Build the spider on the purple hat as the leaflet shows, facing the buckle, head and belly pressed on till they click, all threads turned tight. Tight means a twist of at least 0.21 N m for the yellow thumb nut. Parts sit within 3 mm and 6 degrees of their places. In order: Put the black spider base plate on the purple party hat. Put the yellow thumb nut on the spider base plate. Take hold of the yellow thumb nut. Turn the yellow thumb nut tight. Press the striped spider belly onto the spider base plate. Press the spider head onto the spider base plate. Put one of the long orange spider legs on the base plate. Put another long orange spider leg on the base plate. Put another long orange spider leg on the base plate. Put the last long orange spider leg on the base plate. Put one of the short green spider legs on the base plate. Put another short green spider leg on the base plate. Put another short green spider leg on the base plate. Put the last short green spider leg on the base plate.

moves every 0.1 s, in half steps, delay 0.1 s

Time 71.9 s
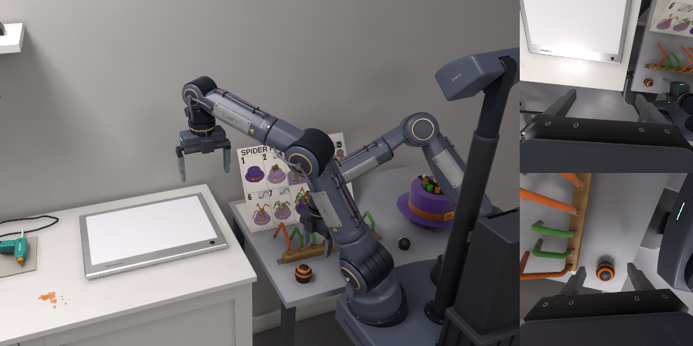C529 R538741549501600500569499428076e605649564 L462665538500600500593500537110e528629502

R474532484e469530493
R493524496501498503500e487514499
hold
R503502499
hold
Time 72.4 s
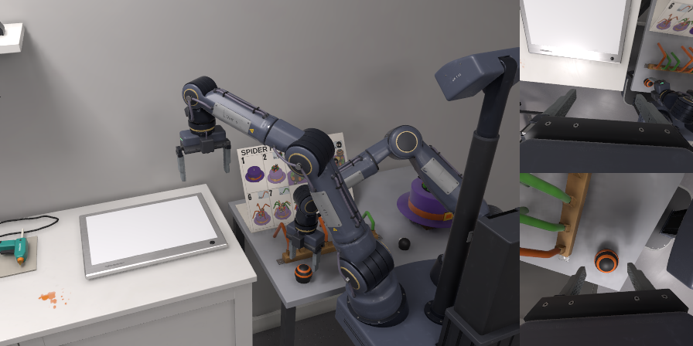C529 R533748545500600500573500431076e601653563 L463665538500600500593500537110e528629502

hold
R504524500
R506548501
R504556500
R502544501500500500460
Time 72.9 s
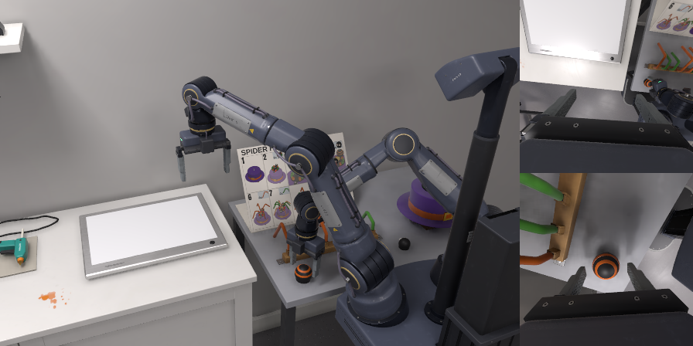C529 R533756546500600500573500431076e598656563 L462665538500600500593500537110e528629502

R503528499500500500460
R503508499500500500460
hold
R503498499500500500460
R503498499500500500460
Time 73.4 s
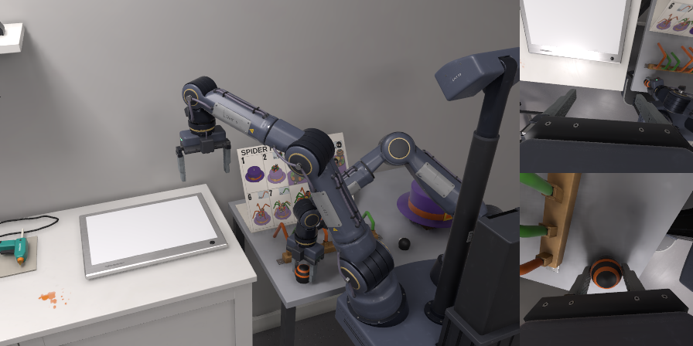C529 R534760546500600500573499431054e597658563 L462665538500600500593500537110e528629502

R503498499502500501490
R501498498502500501490
R501498498500500500490
hold
hold
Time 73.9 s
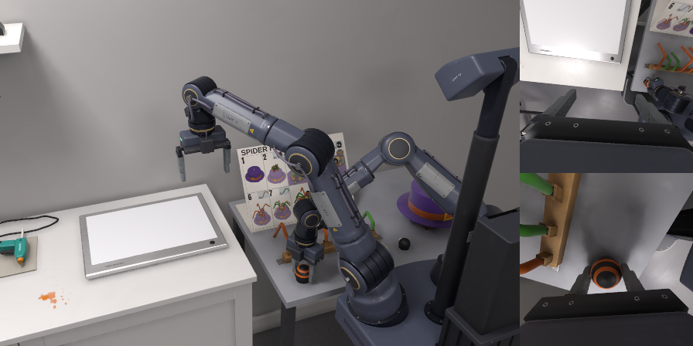C529 R533760546500600500573500431054e597658563 L462665538500600500593500537110e528629502

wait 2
R503484499
R506468501
R523458516500494500500
R545454535500488500500e547468534
R569454556499482502500e570460550
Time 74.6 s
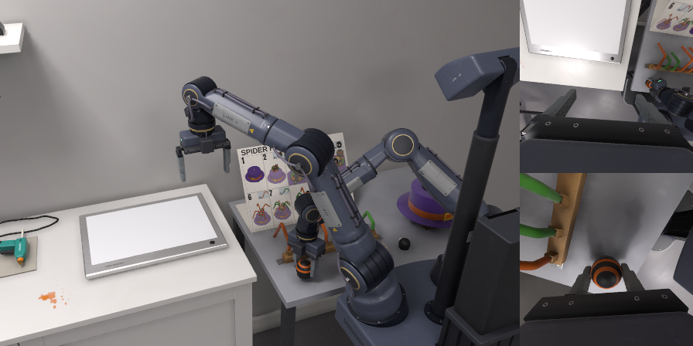C529 R537753548500600500575500434054e603652567 L462665538500600500593500537110e528629502

R587456572500476500500e586456555
R599456580500474500500e598458554
R599460580501474498500e601466546
R601464581499474497500
R599466583499474497500
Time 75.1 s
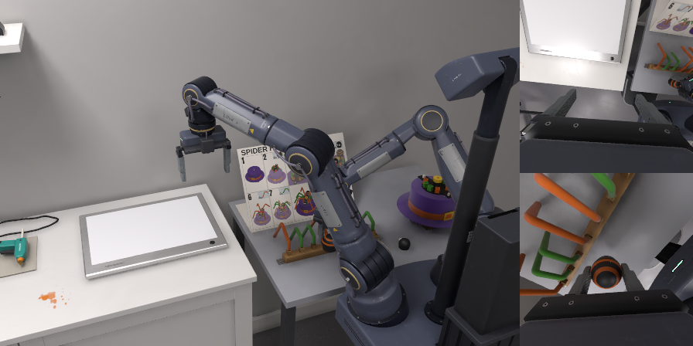C529 R560742568499600500588501452054e630641579 L463665538500600500593500537110e528629502

R603464585500472500500
R601464581500472500500
R601466581501474498500e604486507
R599466583501474498500
R601466584500472500500
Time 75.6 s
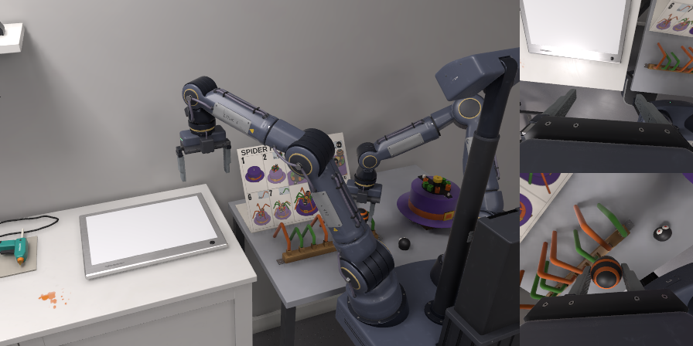C529 R587732591500600500597500476054e659636582 L463665538500600500593500537110e528629502

R603466585498472499500
R601466581501474498500
R596466580501474498500
R598466581500472500500
R599466583500472500500e548504487
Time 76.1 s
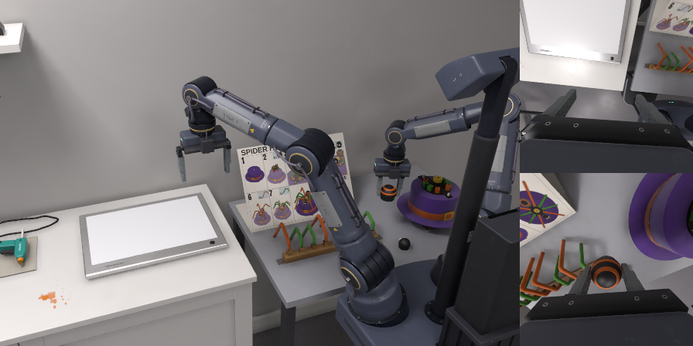C529 R615723613500600500600500501054e678634575 L463665538500600500593500537110e528629502

R601466584501472498500e542508493
R601470581501474498500
R601474581500474500500
R595478578500474500500
R576494563501478498500
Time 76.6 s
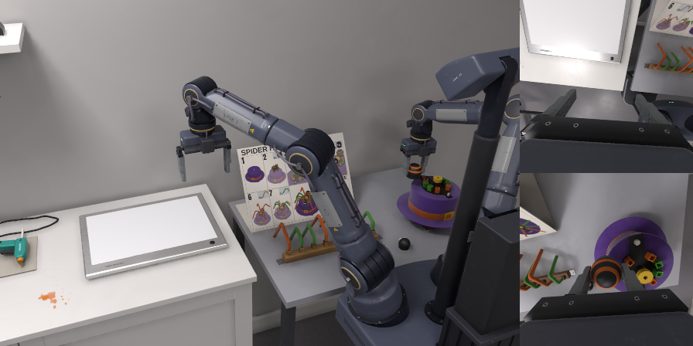C529 R642715636499600499597501526054e687637575 L463665538500600500593500537110e528629502

R554508545501484498500
R529518522
R509518505
R499512497
R499504497502500501500
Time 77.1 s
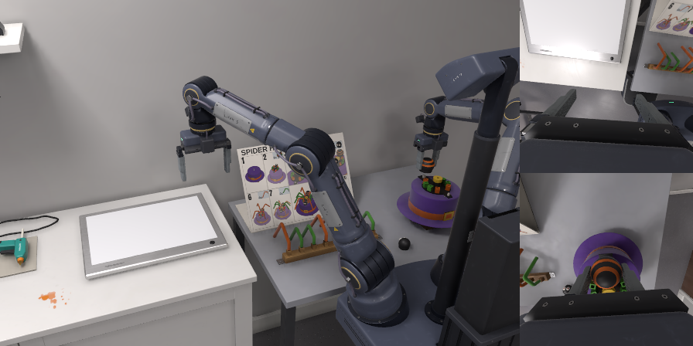C529 R651718644500600499594500535054e688639578 L463665539500600500593500537110e528629502

hold
hold
R501510498
R500522500
R502526501
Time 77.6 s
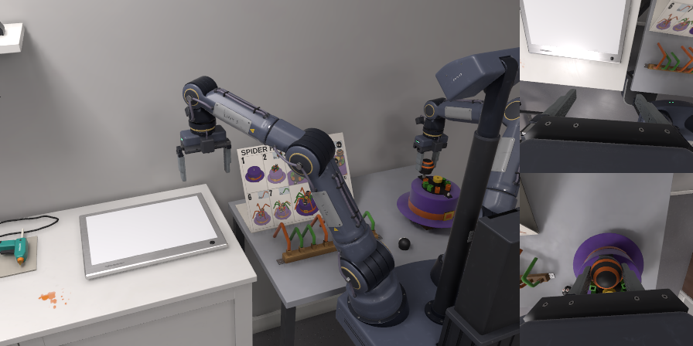C529 R651720644500600500594500535054e689640579 L463665538500600500593500537110e528629502

R501522498
R502520497
R501518498
R501518498
R501524498
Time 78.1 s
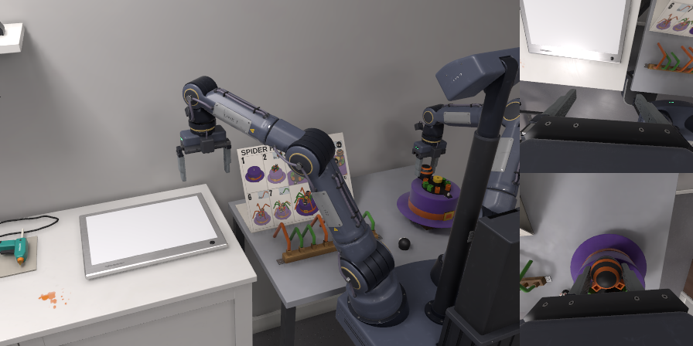C529 R651725644500600500594500535054e689641580 L463665538500600500593500537110e528629502

R501526498
hold
hold
R501510498
R501496498e506504501
R501494498
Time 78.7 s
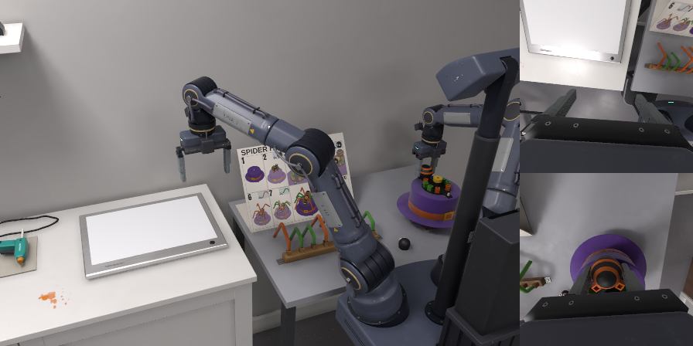C529 R651725644500600500594500535054e689641580 L463665538500600500593500537110e528629502

R501492498
hold
hold
R501492498500498500512
hold
hold
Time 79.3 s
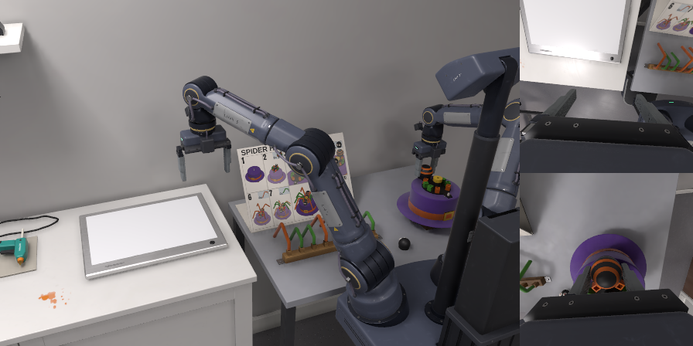C529 R651725644500600500593500536054e689641580 L463665539500600500593500537110e528629502

hold
hold
hold
R501498498
R501474498
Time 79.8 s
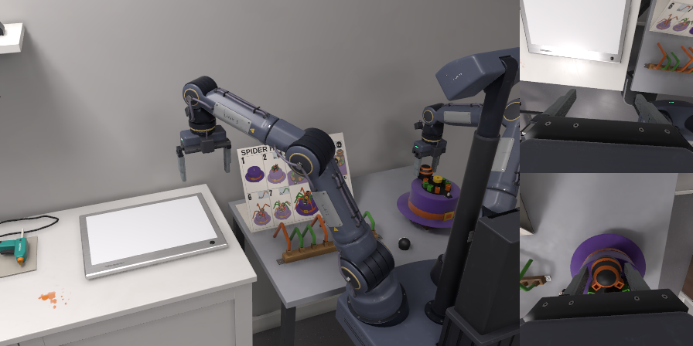C529 R652724644500600500593500536066e689641580 L463665539500600500593500537110e528629502

R499448497
R497432489500488500500
R492430479500472500494
R482452461500446500500
R475482445500422500500
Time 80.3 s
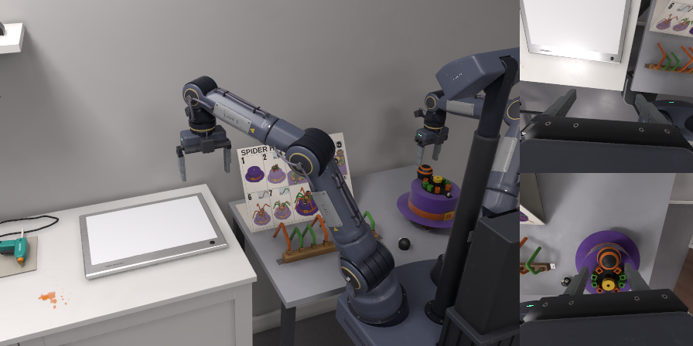C529 R649709640500600500584500555066e689636573 L463665538500600500593500537110e528629502

R473506437500408500500
R472524436500406500500
R472534436500406500500e512498484
R472538436499408502500
R472542436497406501500
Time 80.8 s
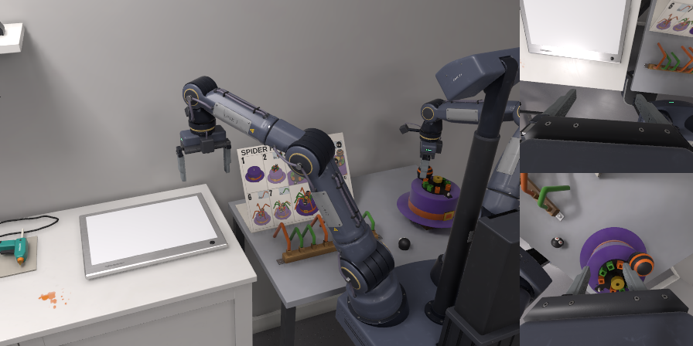C529 R641715623500600500511500599060e691634567 L463665538500600500593500537110e528629502

R471542433500404500500
R472542436500406500500
R473542434500406500500
R472540436499408502500e507510516
R470540434499406502500e509516524
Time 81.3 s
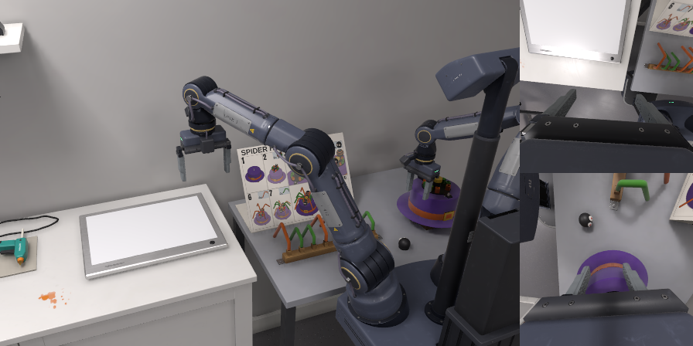C529 R633727605500600500429500571060e692635567 L463665538500600500593500537110e528629502

R472542436500406500500
R472544436500406500500
R472548436500406500500
R473552441499414502500
R480550452499432502500
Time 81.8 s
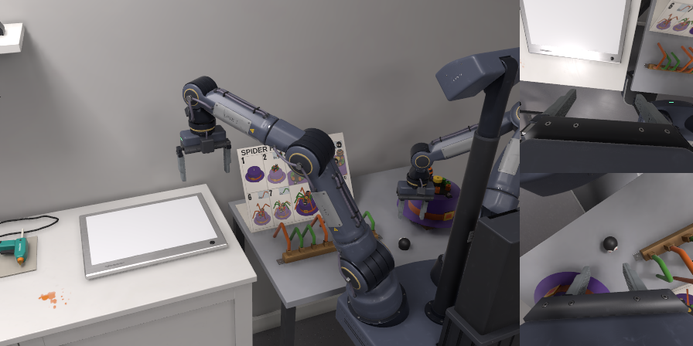C529 R625740589500600500400500492060e691641579 L463665538500600500593500537110e528629502

R486546466499454502500
R493536481500476500500e488530539
R500526493e493520526
hold
R501502498
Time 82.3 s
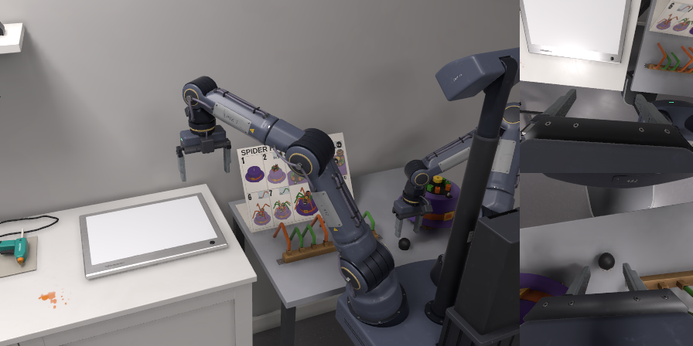C529 R623749584500600500405500470060e688647588 L463665539500600500593500537110e528629502

hold
hold
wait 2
R502524501500502500500
R502550504500504500500
R501556503
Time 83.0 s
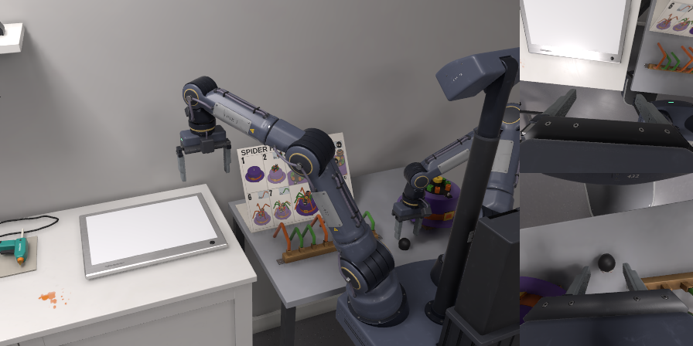C529 R623754585500600499404500472060e686651591 L463665538500600500593500537110e528629502

R500546500502502501460
R501526498502502501460
R503508499500500500460
hold
R501498498500500500460
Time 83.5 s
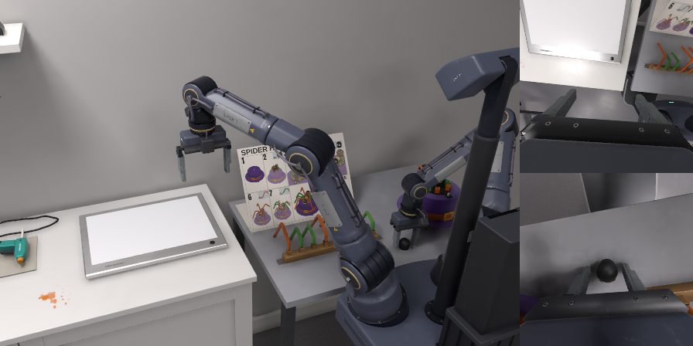C529 R623761585500600500404500472043e684654596 L463665538500600500593500537110e528629502

R501498498502500501460
R501498498502500501490
R501500498500500500490
R501500498500500500490
hold
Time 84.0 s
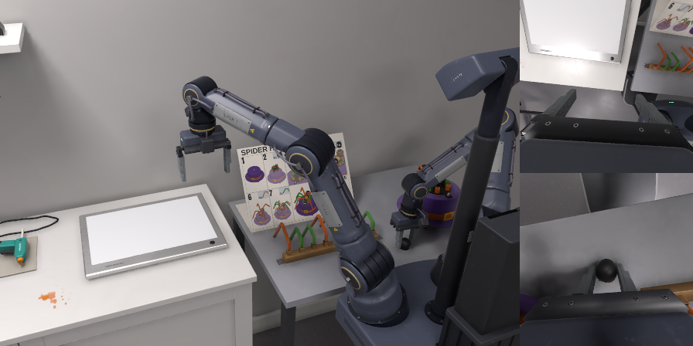C529 R623761585500600500404500473038e684654596 L463665538500600500593500537110e528629502

hold
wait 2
R501484498
R503466499500502500500
R510446504500518500500
R517432511500536500500e537454440
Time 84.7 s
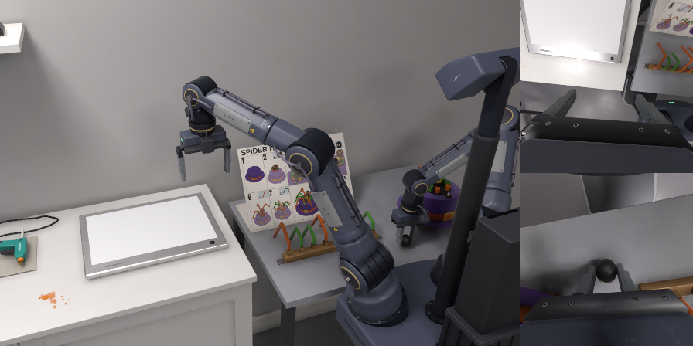C529 R623754585500600500403500478038e686649590 L463665539500600500593500537110e528629502

R531426519500560500500
R540430527498582499500
R543440529498590499500
R542450528500590500500
R544454527500592500500
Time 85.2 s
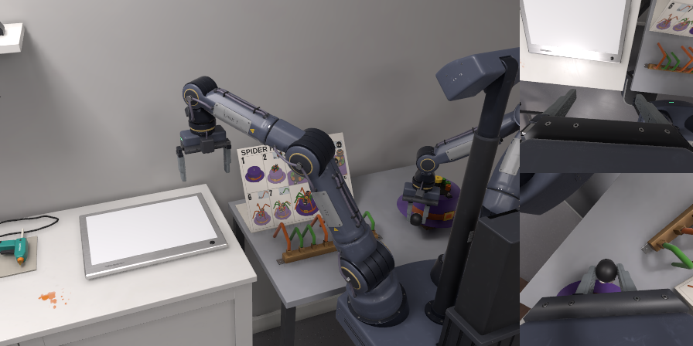C529 R633737592500600500413500548038e693634566 L463665538500600500593500537110e528629502

R544456527500590500500
R542458528500590500500
R543458529500592500500
R544458527500590500500
R544458527500590500500
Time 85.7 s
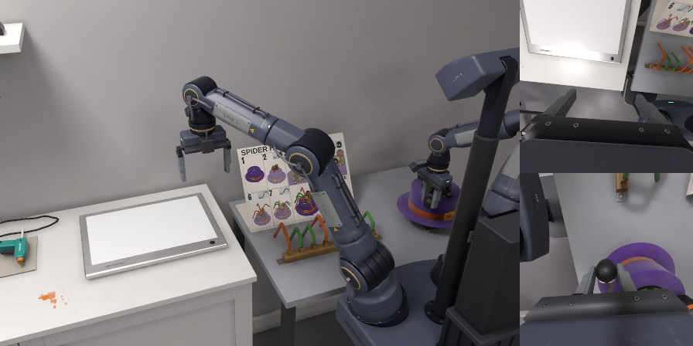C529 R644725600499600500480500598038e689627549 L463665538500600500593500537110e528629502

R544458527499592497500
R544458527499592497500
R544460527500592500500
R544466527500590500500
R544474527500590500500
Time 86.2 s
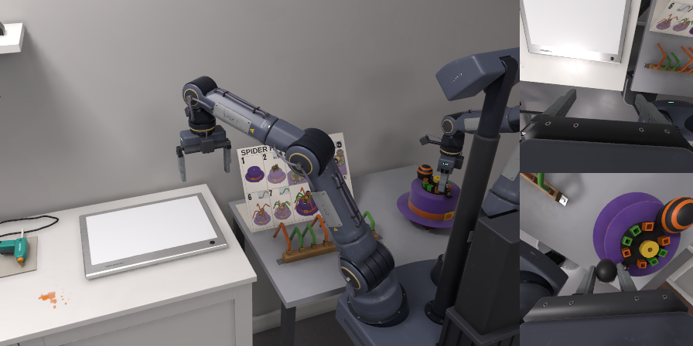C529 R656714608500600500562500579038e687625543 L463665538500600500593500537110e528629502

R541486525500586500500
R532508520501568498500
R522528514501546498500
R511532505500522500500
R504524500
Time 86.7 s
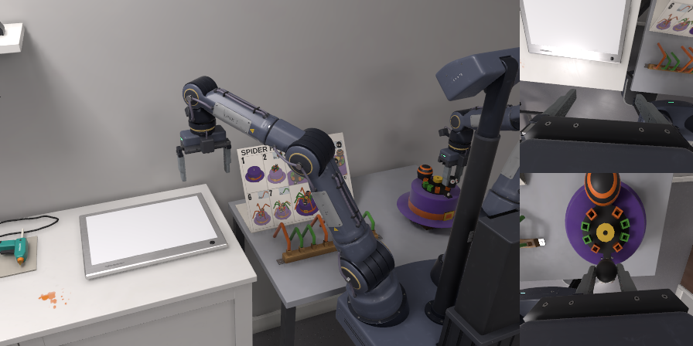C529 R663717613500600499594500535038e689626546 L463665539500600500593500537110e528629502

R501512498
hold
hold
hold
R503512499
R503524499500496500500
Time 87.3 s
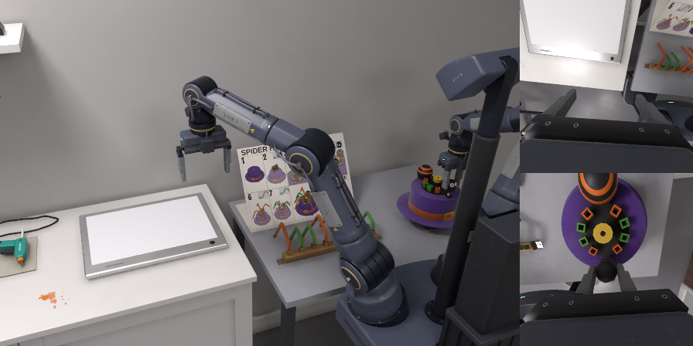C529 R663719613500600500593500535038e689626548 L463665538500600500593500537110e528629502

R501528498e514510516
R501524498e514510516
R503520499
R501520498
R501526498
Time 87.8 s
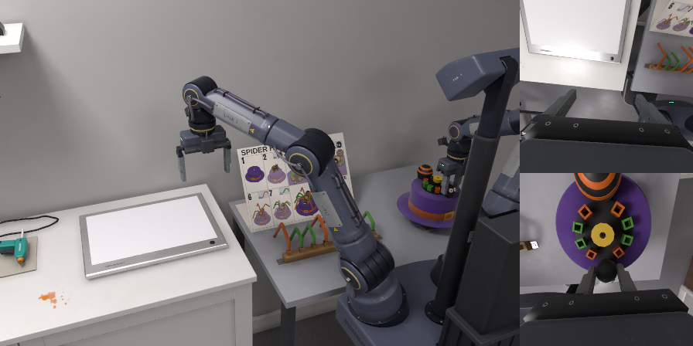C529 R663725613500600500593500537038e692628551 L463665538500600500593500537110e528629502

R501526498
R501524498
hold
hold
R503510499
R503500499
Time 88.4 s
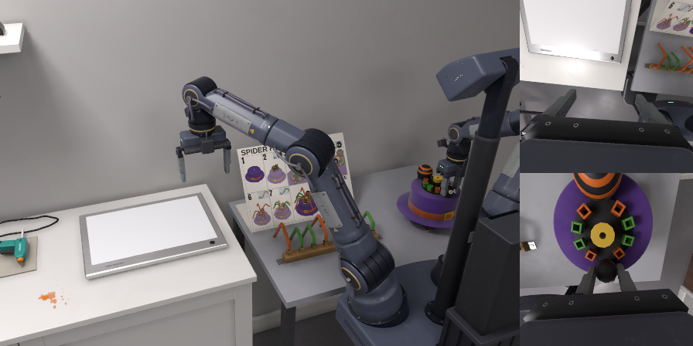C529 R663726613501600500593499537038e692628551 L463665538500600500593500537110e528629502

R501496498
hold
hold
hold
R501496498502500501514
hold
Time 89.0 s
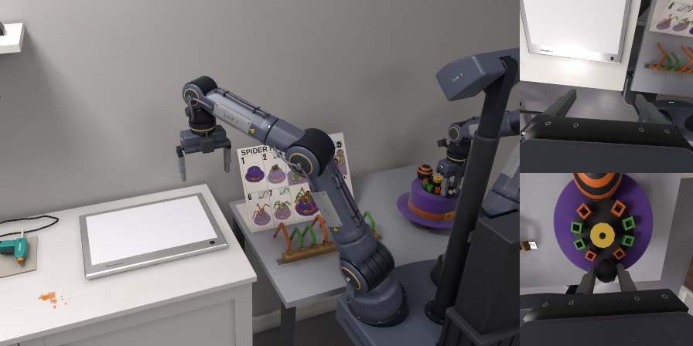C529 R663726613500600500593500537038e692628551 L463665539500600500593500537110e528629502

hold
hold
hold
hold
R501496498
R501474498
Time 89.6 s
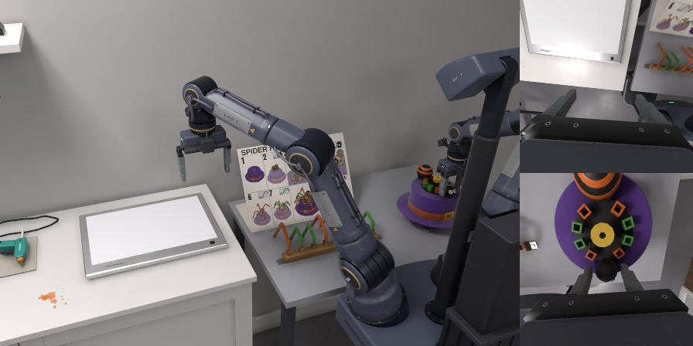C529 R663726613500600500593500537052e691628550 L463665538500600500593500537110e528629502

R497450498
R474442496
R447450495498500499476
R413470493498502499500
R387492489498502499500
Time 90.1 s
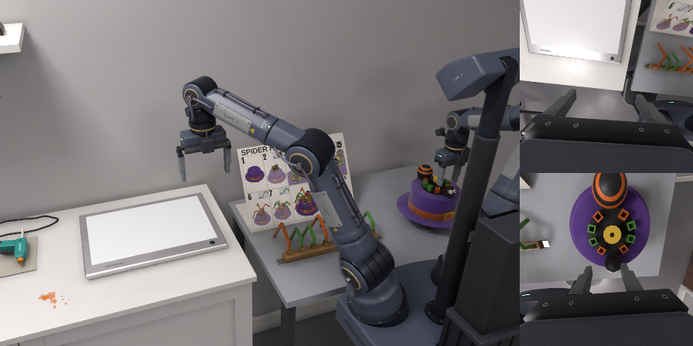C529 R655714612500600500593500537052e690627549 L463665538500600500593500537110e528629502

R372504487497500501500
R374512488497500501500e492538608
R374518488497502501500e470542613
R376520487497502501500e446540603
R375522486e428540594
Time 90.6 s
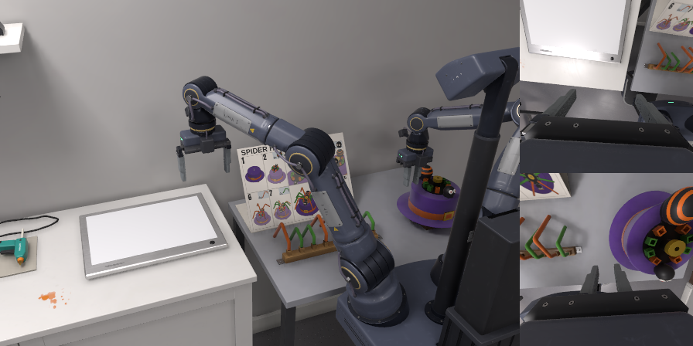C529 R621716609501600497593500536028e684637577 L463665539500600500593500537110e528629502

R375524486500500500500e414542583
R375528489497502501500
R380532489
R405536491
R433538491
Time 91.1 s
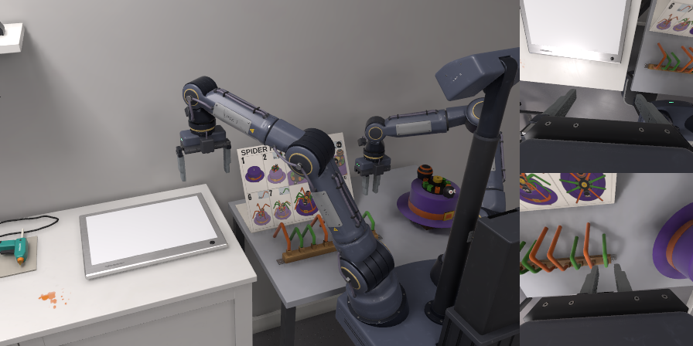C529 R588724606502600495594500535028e659648594 L462665539500600500593500537110e528629502

R466532498
R493522500500500500500
R503512502
R503504499
hold
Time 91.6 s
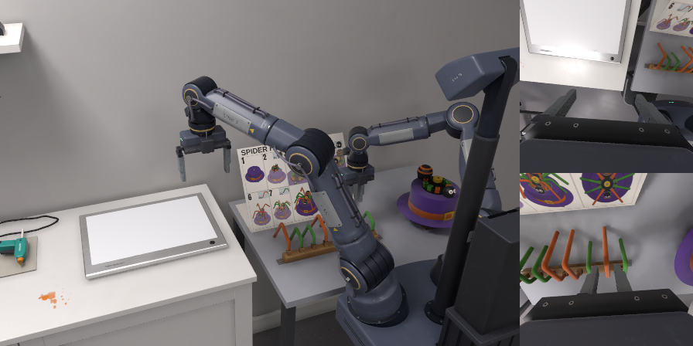C529 R581731606503600495594499535028e654650597 L463665538500600500593500537110e528629502

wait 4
R504500500
hold
hold
hold
R501520498e498514511
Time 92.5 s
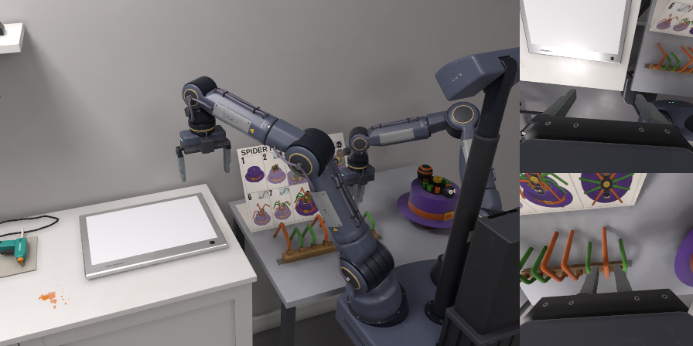C529 R581731606502600495594500535028e654650597 L463665538500600500593500537110e528629502

R501542498
R502546497
R502540497500502500472
R501522498
hold
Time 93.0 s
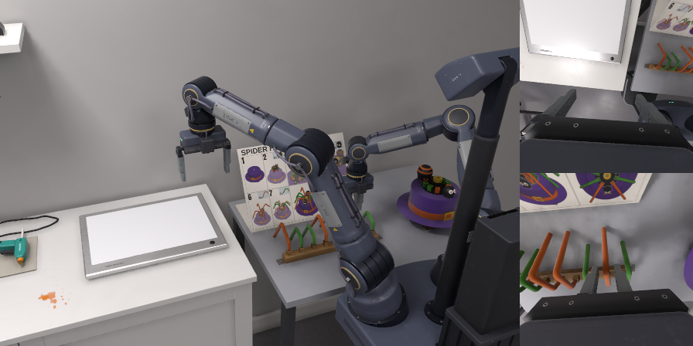C529 R581741606503600495594499534028e652655600 L463665538500600500593500537110e528629502

hold
hold
hold
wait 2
R503474499
R505448503
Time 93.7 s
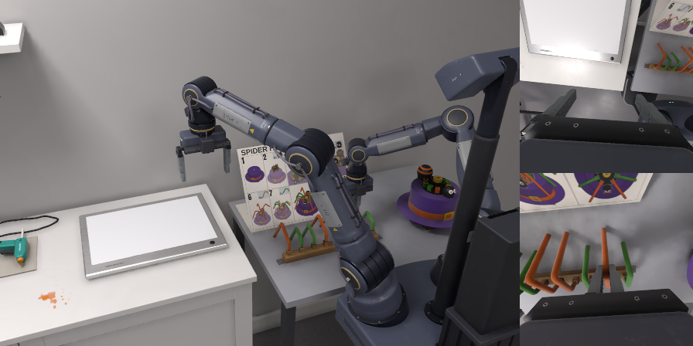C529 R581739606502600495594500534011e653654599 L462665539500600500593500537110e528629502

R525428513502504501500
R550418526502510501500e554468477
R576418540502516501500
R598424551500520500500
R606434556500522500500
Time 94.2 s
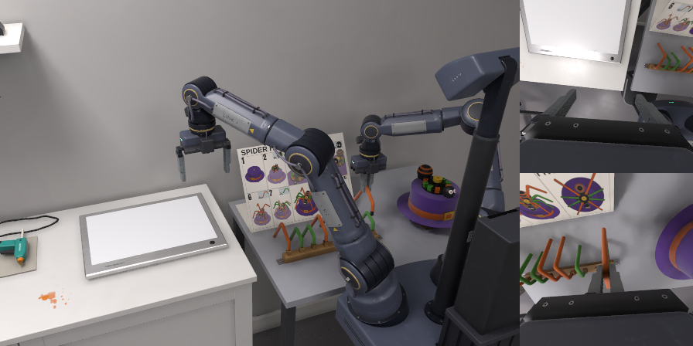C529 R596719614501600496597500524011e668644591 L463665538500600500593500537110e528629502

R610440558502524501500
R611444559503524499500e560480460
R615444561503524499500e554486463
R613446560501522498500e542488467
R616446560501524498500e534490472
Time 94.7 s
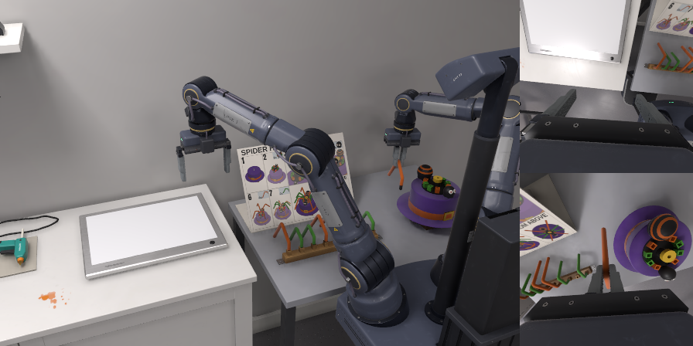C529 R627703631500600497600501502011e684638579 L463665538500600500593500537110e528629502

R614452559503524499500e526496481
R615458561503524499500e522502490
R617472563504524498500e519510500
R615492561504524498500
R584526543501518498500
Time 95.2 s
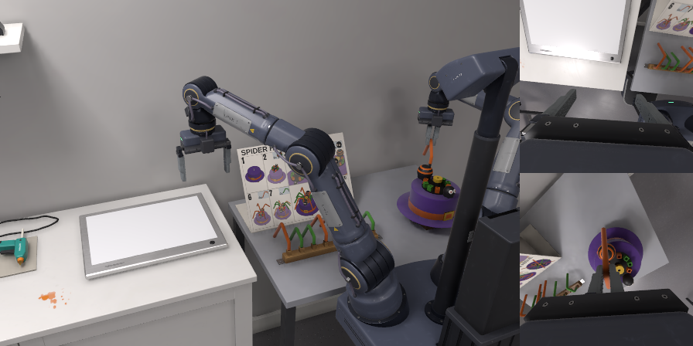C529 R657694648500600500598500479011e690639577 L463665538500600500593500537110e528629502

R553552525501512498500
R523550512
R506530501
R499512497
hold
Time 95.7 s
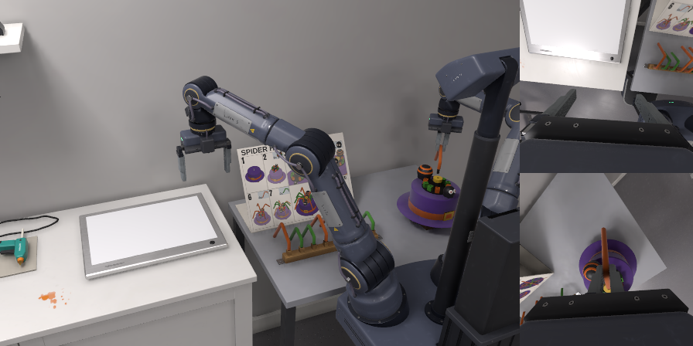C529 R664704651500600500597500474011e692642578 L463665539500600500593500537110e528629502

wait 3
R499498497
hold
R499498497
hold
hold
R501504498
R500510500
R500518500
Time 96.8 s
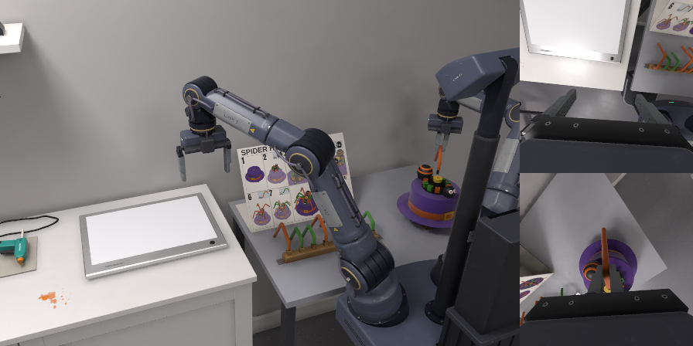C529 R664705651500600500597500474011e692642578 L463665538500600500593500537110e528629502

R501522498
R502526497
R501528498
R501520498
hold
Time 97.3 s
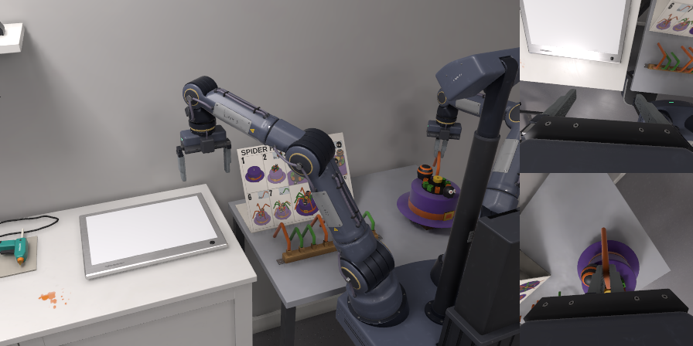C529 R664712651500600500597500474011e693643579 L463665539500600500593500537110e528629502

hold
R501500498500500500515
hold
hold
hold
hold
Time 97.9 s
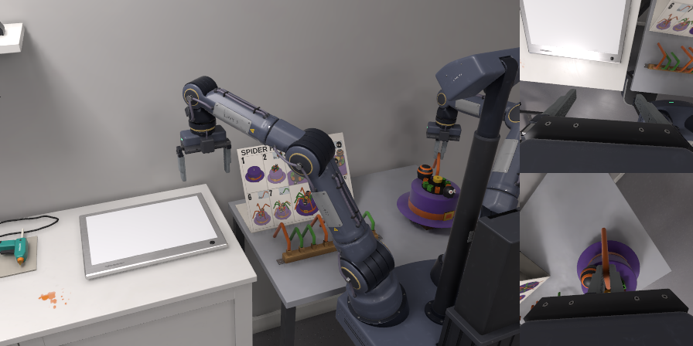C529 R664712651500600499597500474020e693643579 L463665539500600500593500537110e528629502

hold
R499488497
R499472497
R486458492502498501500
R462454479500494500500e493490493
